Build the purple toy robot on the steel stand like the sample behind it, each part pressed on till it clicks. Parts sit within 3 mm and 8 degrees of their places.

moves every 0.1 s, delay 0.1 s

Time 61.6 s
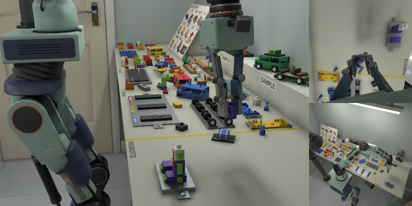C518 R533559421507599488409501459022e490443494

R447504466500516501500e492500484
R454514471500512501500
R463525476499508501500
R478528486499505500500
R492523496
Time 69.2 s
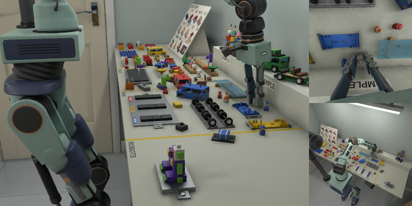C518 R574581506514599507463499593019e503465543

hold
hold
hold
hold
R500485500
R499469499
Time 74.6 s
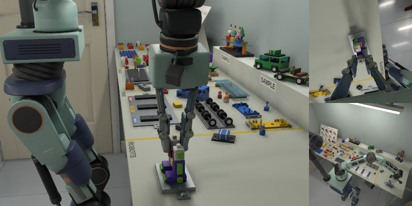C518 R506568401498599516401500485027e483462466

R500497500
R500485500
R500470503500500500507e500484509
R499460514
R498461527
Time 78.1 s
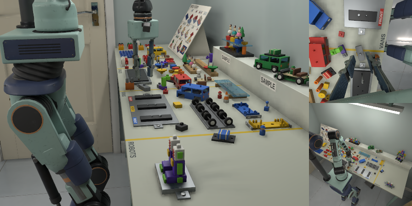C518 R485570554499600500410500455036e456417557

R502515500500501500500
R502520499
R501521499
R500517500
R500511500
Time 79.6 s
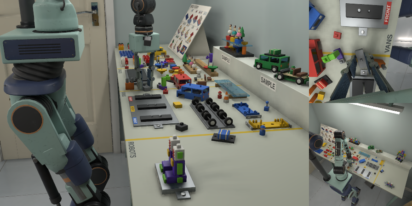C518 R486581554499600500410500456026e470425555

hold
R500484500
R501467499
R503455493500498500500
R508451483500495500500
R513465464499489500500
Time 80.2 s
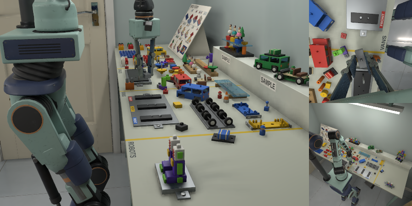C518 R487566552500600501411500454026e456417556

R518482448499482500500
R518491438499474501500
R514494434499467501500e515499469
R510495435499463499500e513499468
R507495437498462499500e510500466
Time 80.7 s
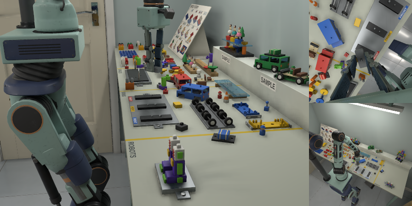C518 R495557522499600501441501419026e455411539

R507495434498461500500e510501465
R506495436499462500500e510503466
R506495435499461500500e509504465
R506495435499461500500e507506465
R505495435499461500500e506507464
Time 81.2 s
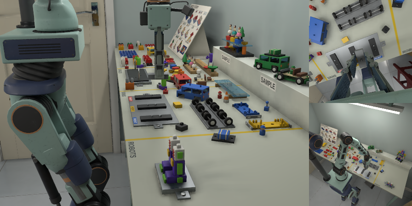C518 R499554487500600500510500400026e460412520

R505495435499461500500e505508463
R504495436500462499500e504509464
R504495436500461499500e502511463
R504494437499461499500
R504494436499462500500
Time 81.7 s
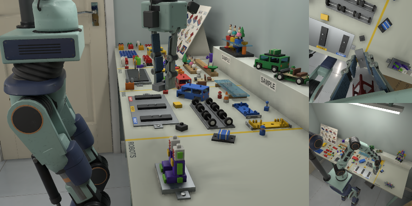C518 R502551451500600501575500434026e463417499

R504495436499462500500
R504495436499462499500
R504495435499466499500
R504498436500471499500
R504509443500479500500
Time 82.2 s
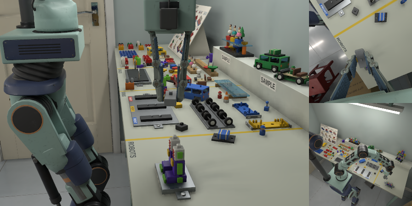C518 R505548416500600501600500496026e462428476

R503520452499486500500
R503526471498492499500
R502524489
R501514499
R500505501
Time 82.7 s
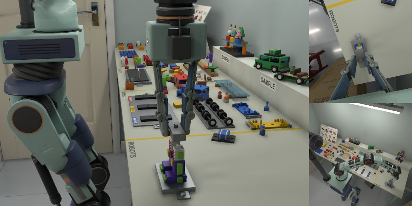C518 R506559398500600501599500515026e464444461

R500500500500500500500
hold
hold
hold
R500501500
R501502500500501500500
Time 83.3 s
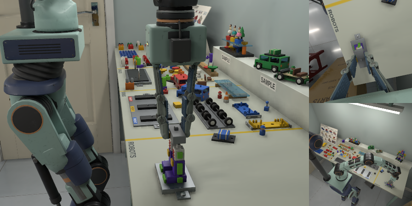C518 R506559398501600501599499515026e464444461

R501504500
R500505500
R500504500
hold
hold
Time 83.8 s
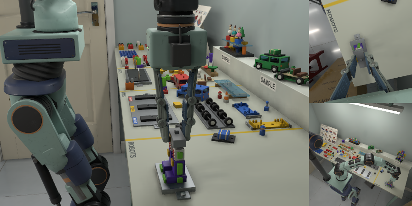C518 R507561398501600501599499514026e464445460

hold
R500501500
R500503500
R500505500
R500506500
R500508500e504504500
R500509500
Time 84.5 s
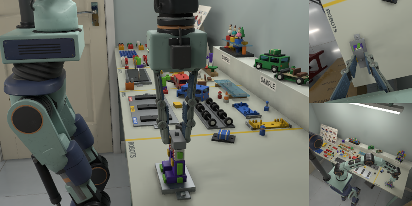C518 R507562398501600500599499514026e464446460

hold
R500509500
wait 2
R500505500
R500501500500500500510
hold
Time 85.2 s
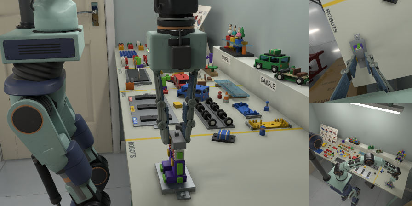C518 R507562399501600500599499514026e465446460

hold
hold
hold
hold
R500499500
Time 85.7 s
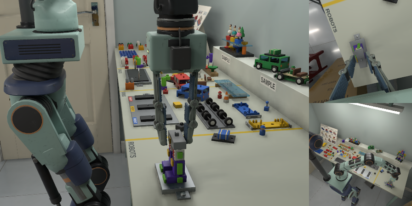C518 R507562398501600500599499514036e465446460

hold
R500497500
R500485500
R500473503500501500497
R502472518500505500500
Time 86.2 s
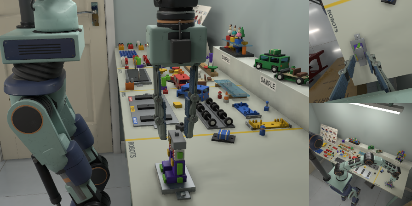C518 R507558398501600500599499514036e464444461

R505480536500511500500
R508492551500520501500
R508502560501529501500
R508508564501533500500
R508509563500533500500e512483540
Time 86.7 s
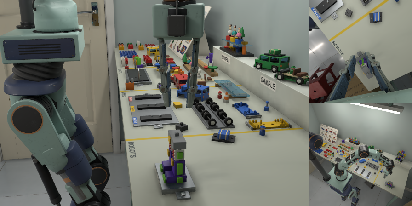C518 R509552423501600500597499478033e465430476

R508509562500533501500e513487539
R508512561501532501500e513491536
R506522552501528500500
R505530541501522500500
R503531524501513500500
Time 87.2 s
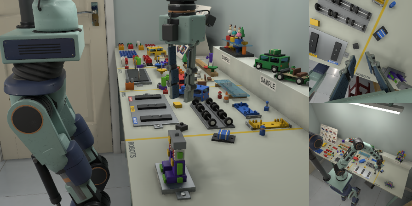C518 R513561455500600500570500428033e472424496

R502526510501506500500
R500514502
hold
hold
hold
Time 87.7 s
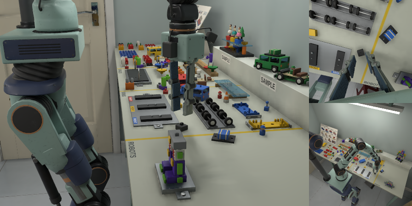C518 R513570459500600501563500422033e478429496

hold
R500508499500499500500
R501516499
R501522499500498500500
R500522499
R499518500500499500500
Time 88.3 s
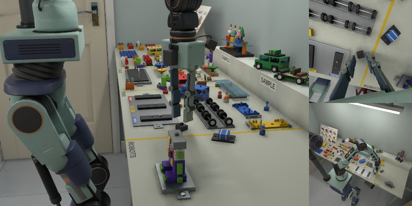C518 R514575459500600501564500423033e480432493

R501512500
hold
hold
R499500500500500500479
hold
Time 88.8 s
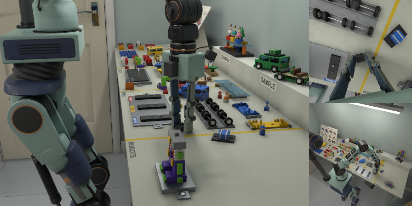C518 R514581459500600501565501424033e482436491

hold
hold
hold
hold
hold
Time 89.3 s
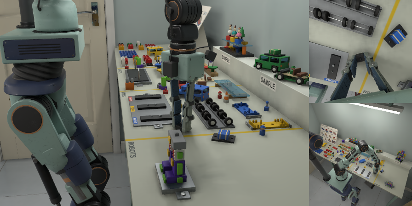C518 R513581459500600501565501424023e482436491

hold
R500484500
R500467498
R499453490500502500500
R498450478500506500500
R495459460500511500500e487490499
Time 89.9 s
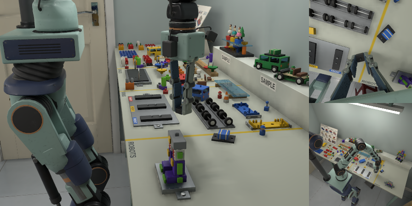C518 R513566456501600500563500422023e477428494

R493473445500516501500
R493483437501518501500
R492486435500519500500
R492487435499518499500
R492488437499517499500
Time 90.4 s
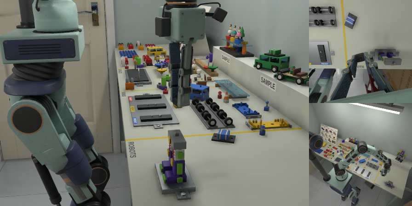C518 R510553425500600501536501407023e473430486

R493494439499516500500
R494500445499513500500
R496511465499507500500
R498517484
R500513496
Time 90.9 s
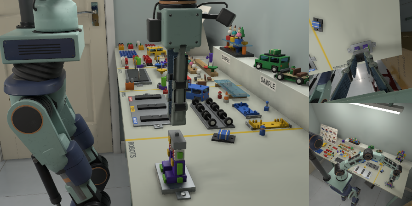C518 R507553398500600501515501401023e474444470

hold
hold
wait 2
R500500500
R500501500500501500500
R500502500
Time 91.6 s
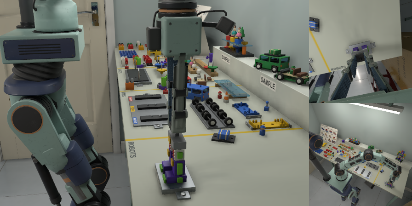C518 R507555398500600500515500401023e474445469

R501503500
R501505500
R500505500
hold
hold
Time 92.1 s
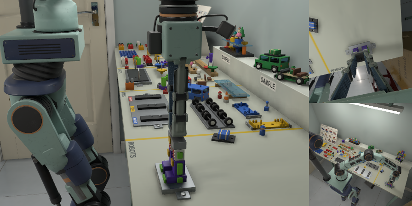C518 R507557398500600500514500401023e475446468

hold
R500501500
R500503500
R500505500
R500506500
R500508500
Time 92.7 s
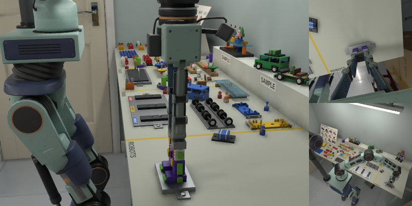C518 R507558398500600500514500401023e475447468

R500509500
hold
hold
R500505500
R500501500500500500510
hold
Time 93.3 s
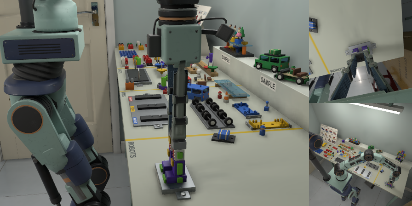C518 R507558398500600500514500401023e475447468

R500500500
hold
R500497500
R500489500
R500479500e500492506
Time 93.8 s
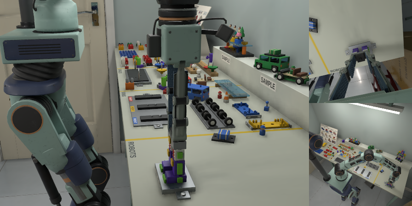C518 R507558398500600500514500401033e475447468

R500476500
R500481500
R500490500
hold
hold
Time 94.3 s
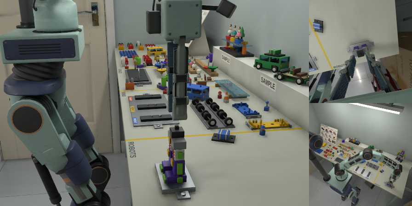C518 R507549398501600500514500401033e474443471

hold
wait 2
B500503500
B500507500
B501512500
B501516500
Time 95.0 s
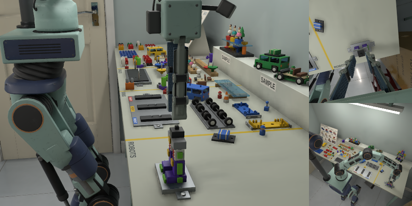C518 R507549399500600501514500401033e474443472

R500500500 B501521500
B501525500
B502528500
B502530500
B502533500
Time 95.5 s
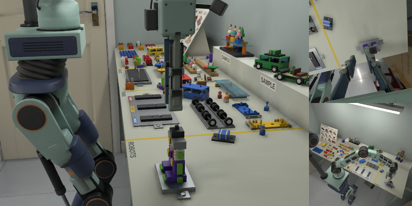C518 R506549411500600500514500401033e473443484

B501535500
B501537500
B502537500
B502537501
B502536501
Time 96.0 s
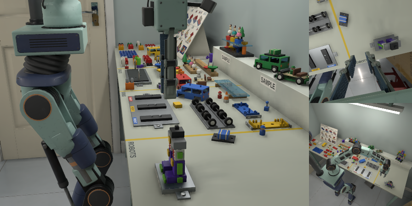C518 R504549430500600500514500401033e471443503

B502534500
B502532500
B501530500
B501527500
B501524500
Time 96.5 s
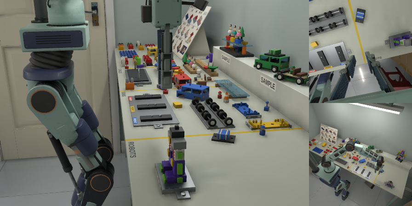C518 R503549449500600500514500401033e469443522

B501519500
B501515500
B501510500
B501505500
hold
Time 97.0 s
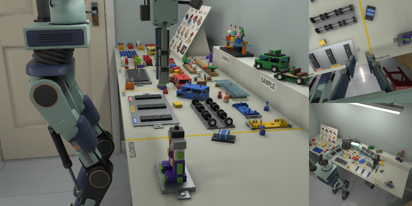C518 R502549459500600500514500401033e468443531

hold
hold
hold
R503489510500500500506
R507479522
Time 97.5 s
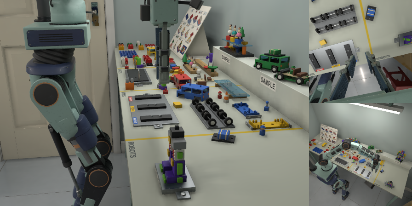C518 R502549459500600500514500401033e468443532

R513479540
R517486554
R520491561500501500500
R520493563500501499500
R520494562501501499500
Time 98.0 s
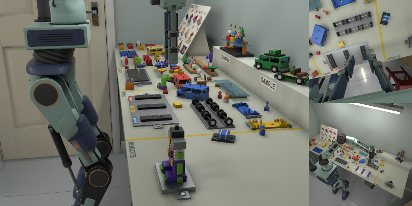C518 R509540482501600500514500401039e468429549

R519494560
R520494561501501499500
R520494562
R519494561501501499500e495489532
R520494561501501499500
